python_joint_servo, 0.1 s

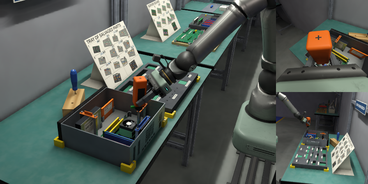R joints -60 16 -23 124 -23 -13 26, 481 372 230, 61 51 -60, 65 -76 1, 42. Torso joints 501. Base. Camera 93 1262 800, 35 -80 -49, -91 -42 3
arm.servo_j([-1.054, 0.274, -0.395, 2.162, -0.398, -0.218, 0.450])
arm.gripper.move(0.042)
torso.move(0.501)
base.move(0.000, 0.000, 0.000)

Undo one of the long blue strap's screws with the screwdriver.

arm.servo_j([-0.997, 0.222, -0.337, 2.152, -0.453, -0.156, 0.486])
arm.gripper.move(0.032)
